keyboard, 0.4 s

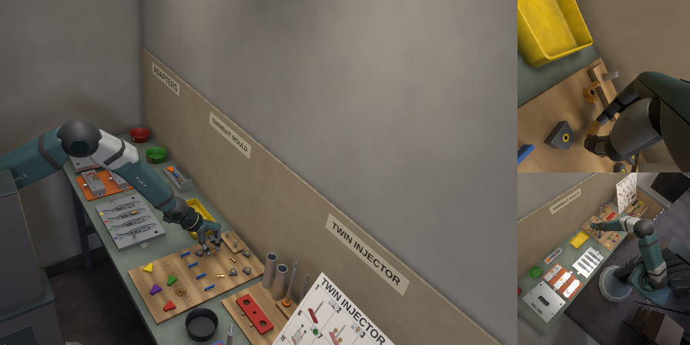R -37 1030 1010, 25 94 -25, 72 0 70, 9, tips 15 29 124, 15 63 126, 6 44 66. Base. Camera 1069, 7 57 82, 99 -12 0

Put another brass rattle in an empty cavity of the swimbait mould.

> a70 r13 w26 i5 e4 j4 x9 middle 0 1 -3
